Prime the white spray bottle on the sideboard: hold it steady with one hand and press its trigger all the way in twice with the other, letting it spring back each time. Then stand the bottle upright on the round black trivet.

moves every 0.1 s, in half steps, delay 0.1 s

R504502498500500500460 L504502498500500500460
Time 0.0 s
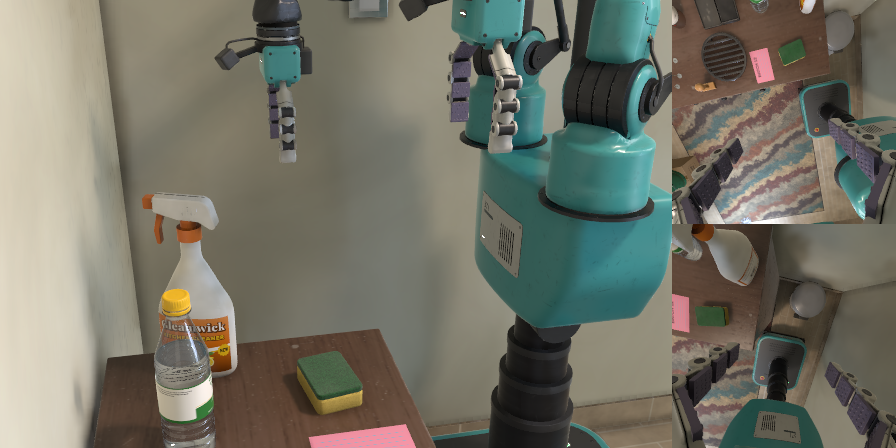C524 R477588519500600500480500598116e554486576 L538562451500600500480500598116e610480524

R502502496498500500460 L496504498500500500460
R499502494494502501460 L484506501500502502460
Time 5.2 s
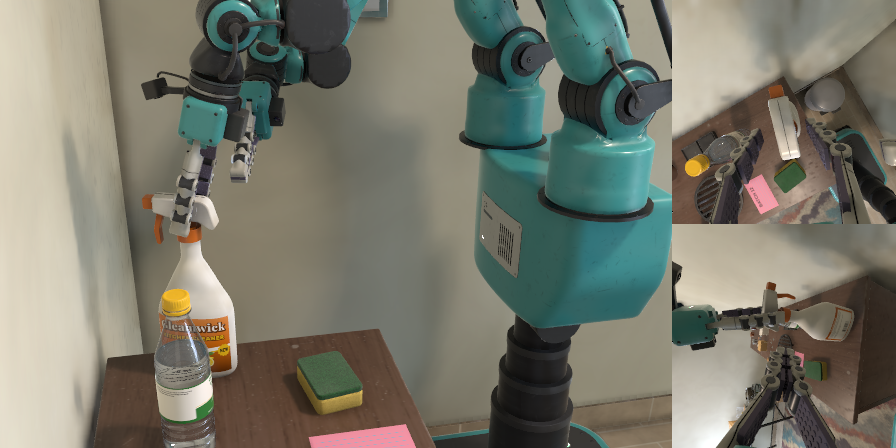C524 R462591503492542410504591542000e534494581 L450594473474597503511500599064e557490497

L502502498500500500460
L502502498500500500460
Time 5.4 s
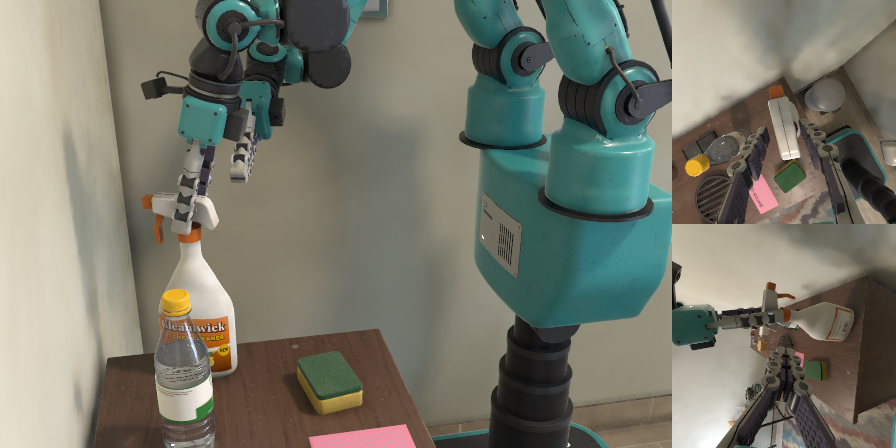C524 R462591503492542410504591542000e534494581 L449594473474597503511500599024e557490497

L502502498500500500476
hold
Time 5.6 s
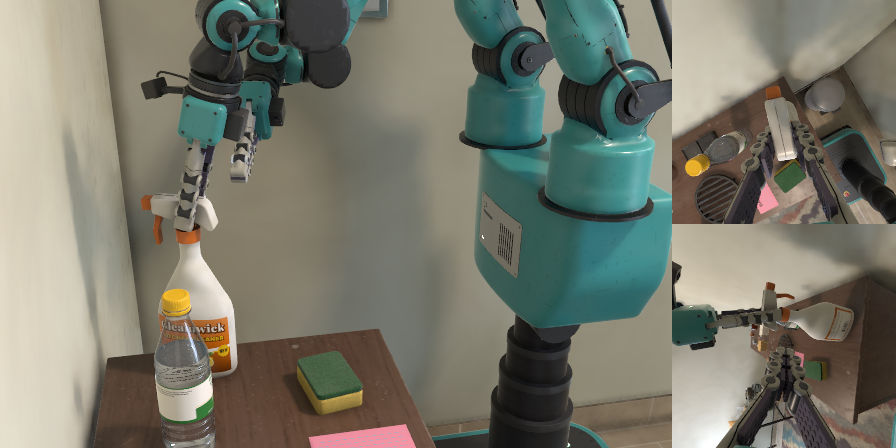C524 R462591503492542410504591542000e534494581 L449594473474597502511500599023e557490497

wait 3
L504492498
R502500496 L504478498
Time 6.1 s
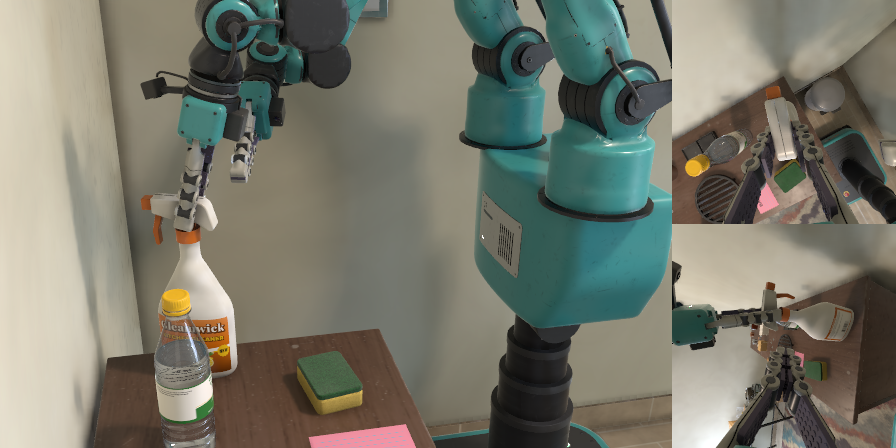C524 R462591503492542410504591542000e534494581 L449594473474597502511500599023e557490497

R503500486 L508460495
R504496474 L513442493
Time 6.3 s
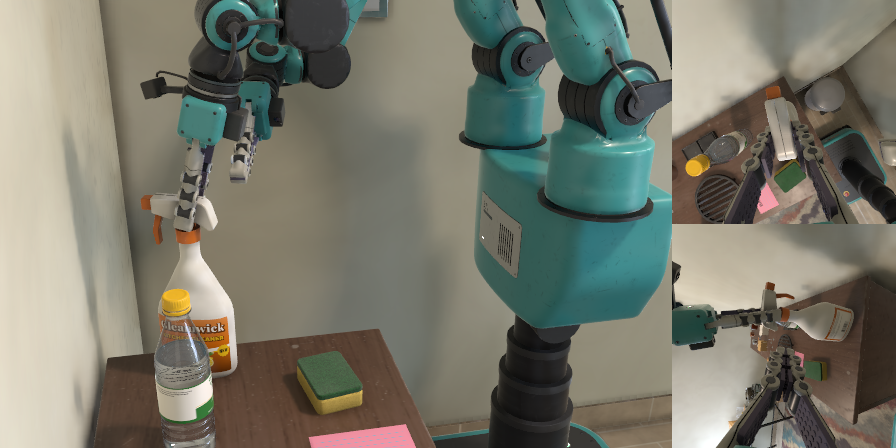C524 R462591503492542410504591542000e534494581 L449594473475597502511500599023e557490497

R502494456 L532432481
R498492438 L551434467
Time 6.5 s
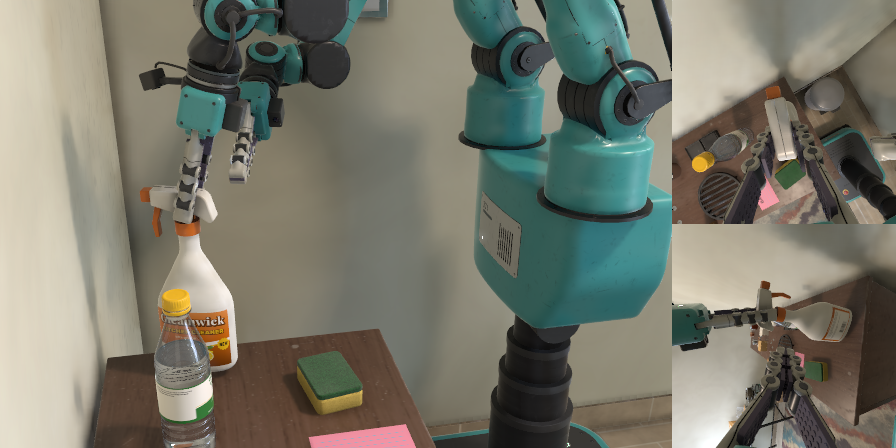C524 R462591502492542410504591542000e534494581 L450590472475597502511500599023e559489498

R496490416 L572450453
R495488400 L587470442500498500500
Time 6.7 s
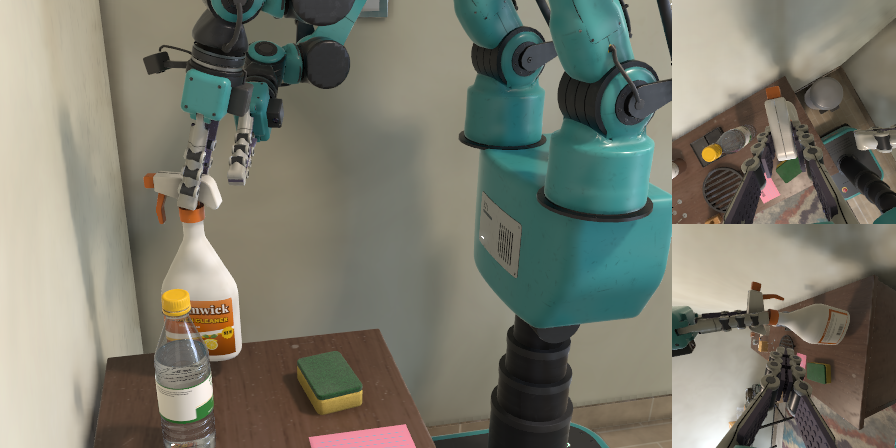C524 R462590498492542410504591542000e534495579 L453585471474597503511500599023e563487498

R496486390 L593484439
R496486390 L589494442500498500500
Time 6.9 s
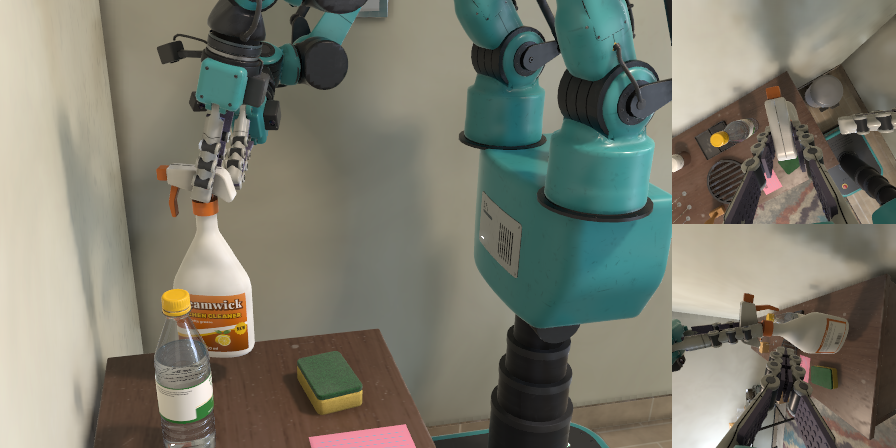C524 R461589491492543410504591542000e534495576 L459582467474597503511500599023e568485499

R495488398 L580496451
R496488412 L566498458
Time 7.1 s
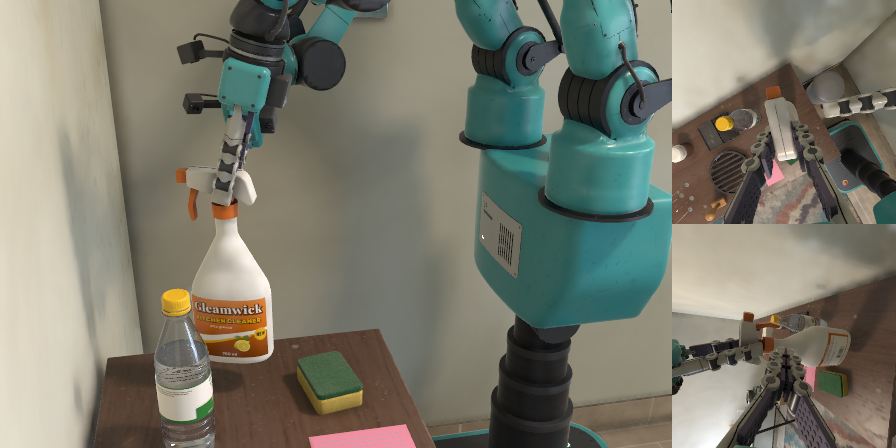C524 R461588482492543410504590543000e534497573 L466581462474597502510500600023e572483499

R498492432 L553498467
R499494450 L540498474
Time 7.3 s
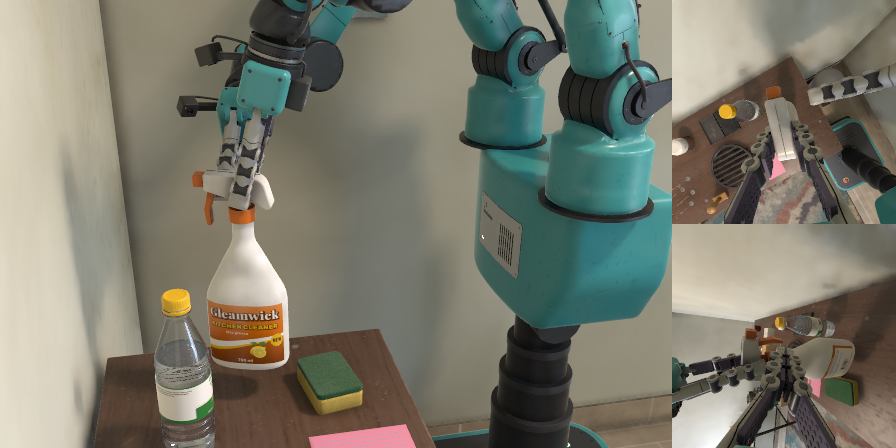C524 R460587475492543410504590543000e534498570 L471581458474597502510500600023e575482499

R499496470 L527496484
L515496491
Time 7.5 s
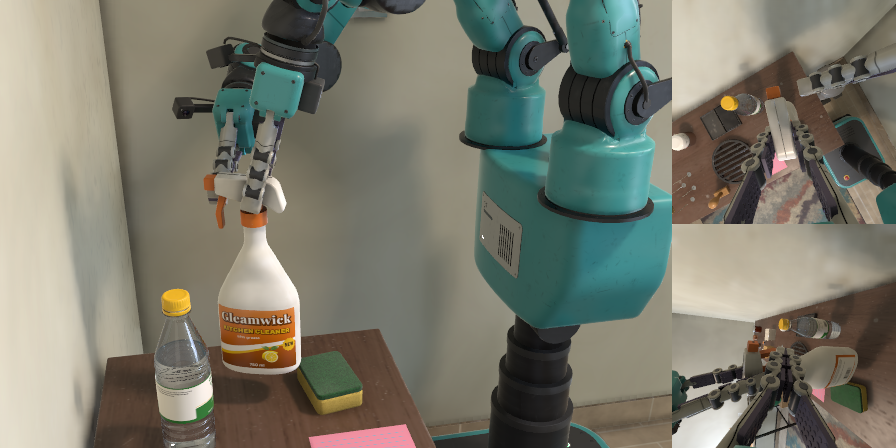C524 R460586470492543410504590543000e534499568 L474581456474597502510500600023e577482499

hold
hold
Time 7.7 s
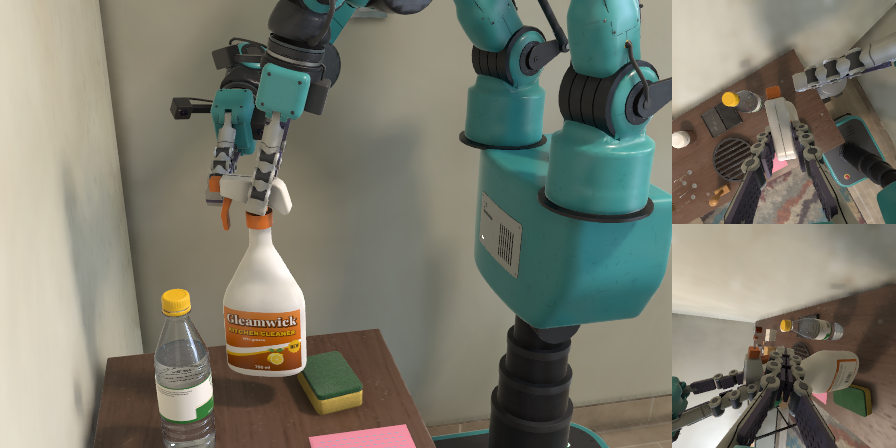C524 R460586468492543410504590542000e534499567 L476581455474597502510500600023e578482499

hold
R503508486
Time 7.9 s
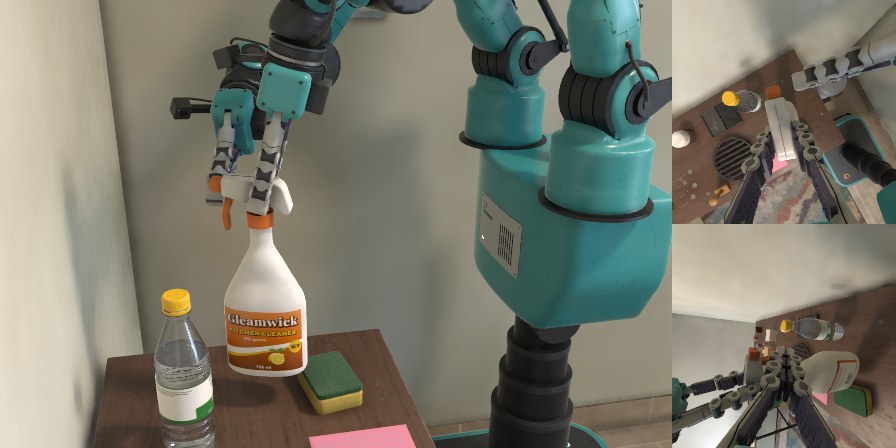C524 R459586468492542410504591542000e534499567 L476581455474597502510500600023e578482499

R502512474
R500520456
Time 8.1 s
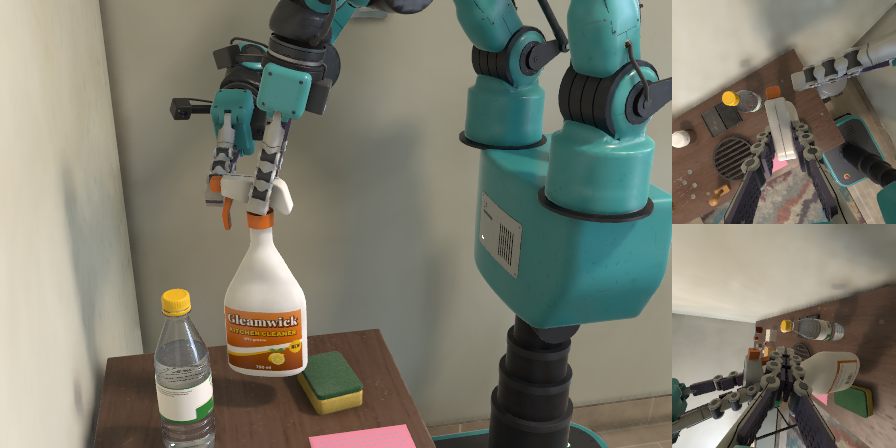C524 R460586468492542410504591542000e534499567 L476581455474597502510500600023e578482499

R499524444
R499524444
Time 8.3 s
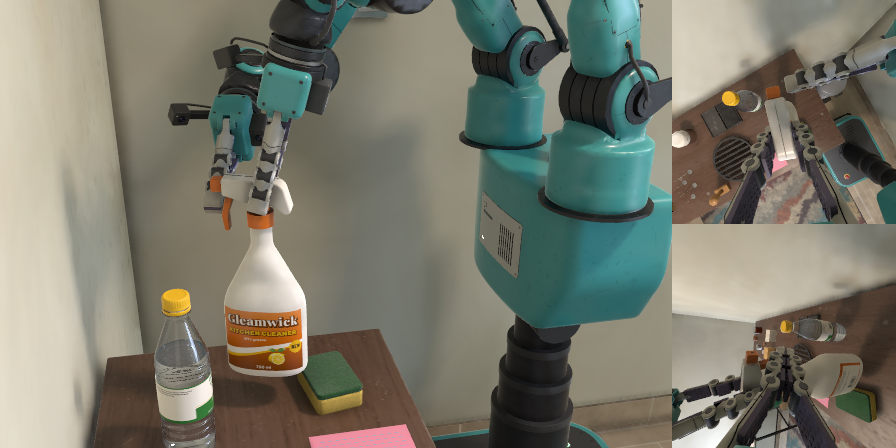C524 R459588463492542410504591542000e532502564 L476581455474597502510500600023e578482499

R502522454
R513514469500502500500
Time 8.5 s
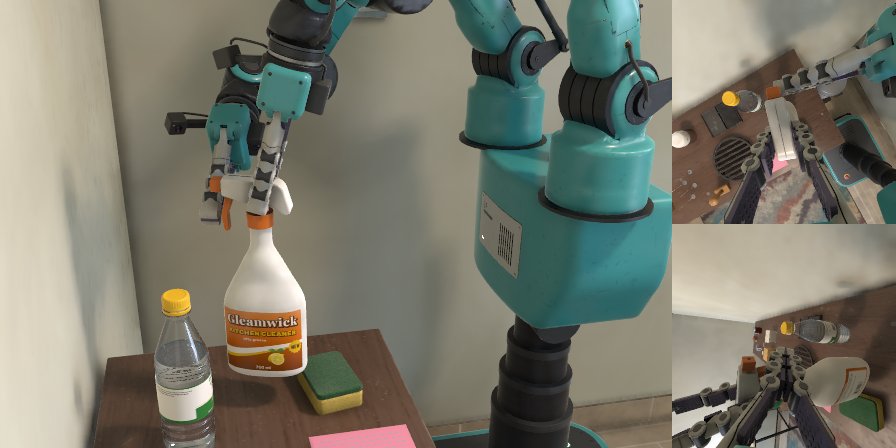C524 R459590460492542410504591542000e532503563 L476581455474597502510500600023e578482499

R524508482
R537504491
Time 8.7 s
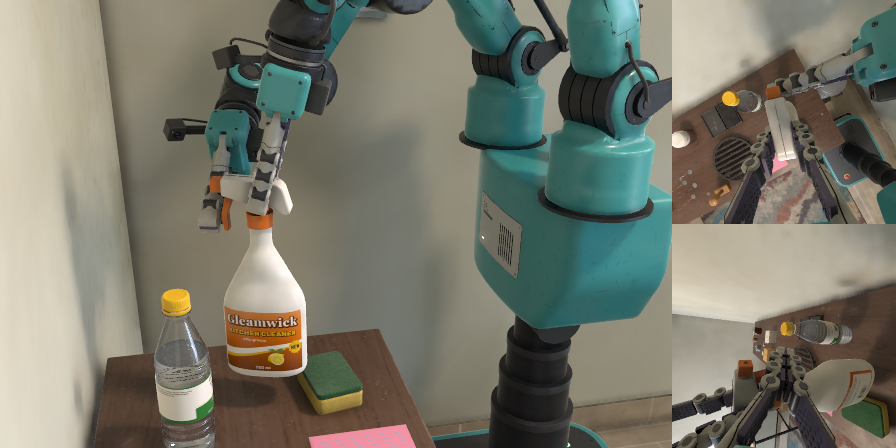C524 R460591457491542410504591542000e532504561 L476581455474597502510500600023e578482499

R542502494
R546502494
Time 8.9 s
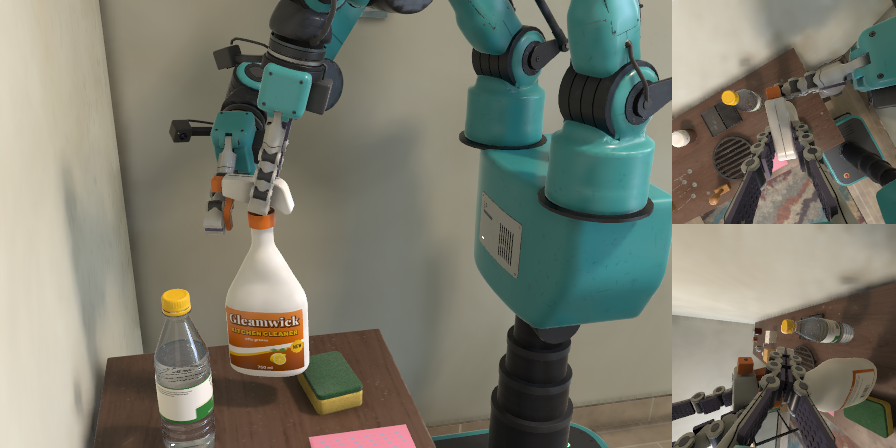C524 R462591457490542410504591542000e533503561 L476581455475597502510500600023e578482499

R544500494
L496500498500498504500
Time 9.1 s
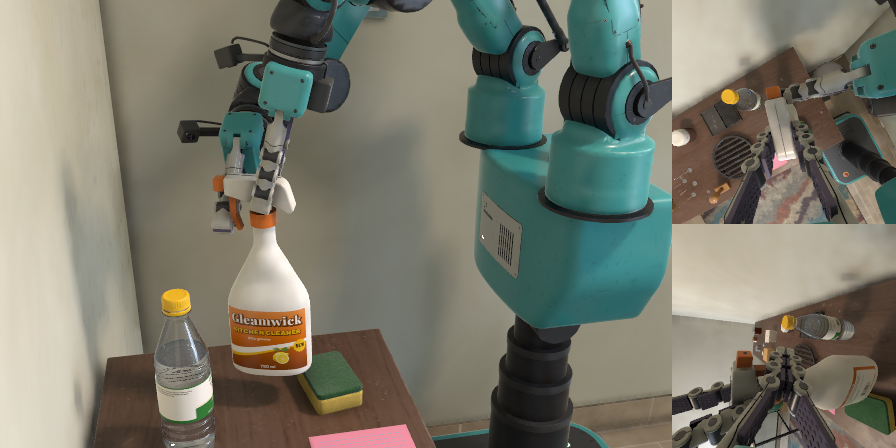C524 R464591457490542410505591542000e534503561 L477581455476597502510500600023e578482499

hold
hold
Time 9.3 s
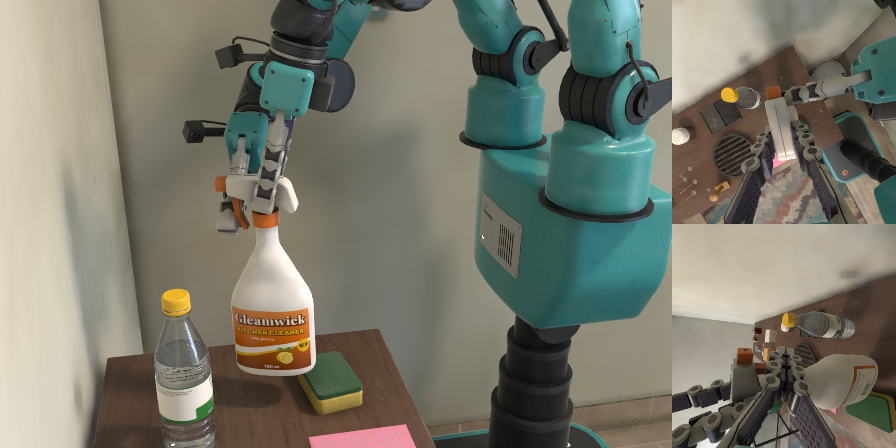C524 R465591457489542410505591542000e534502560 L478581455477597502510500600023e578481499

hold
R508498497
R494498499
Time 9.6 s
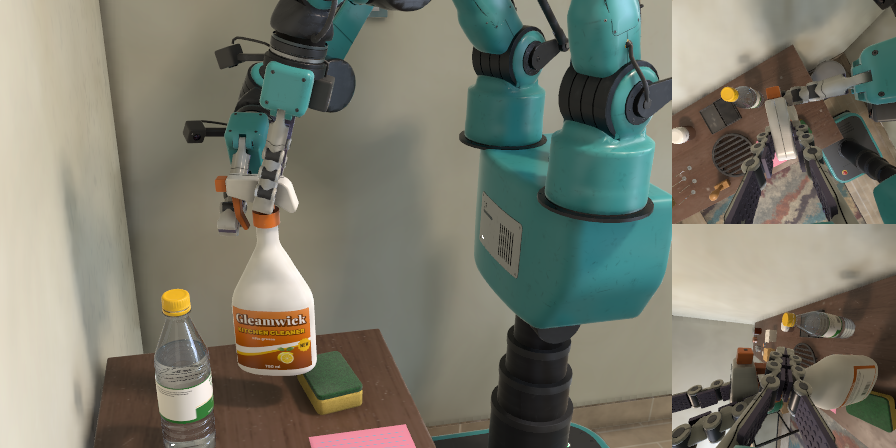C524 R465591457489543410505591542000e534502560 L477581455477597502509500600023e578481499

R480498500
R472500501
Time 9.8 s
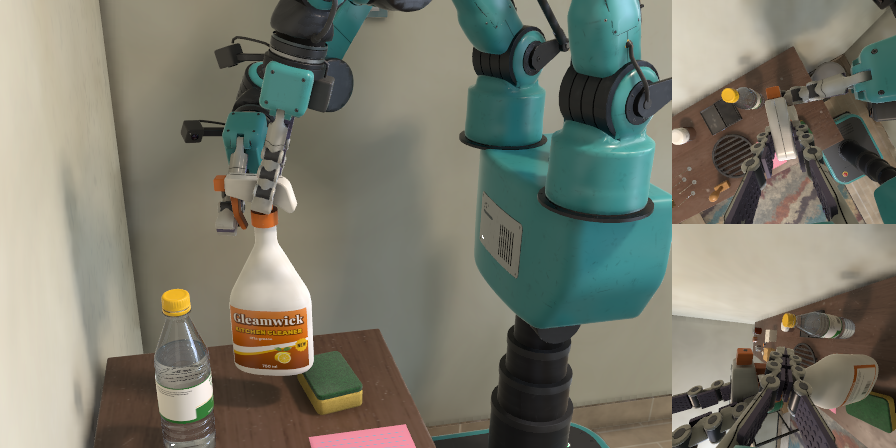C524 R463591457490543410505591542000e533503561 L477581455475597502509500600023e578481499

R474500500 L496500498
R480500500
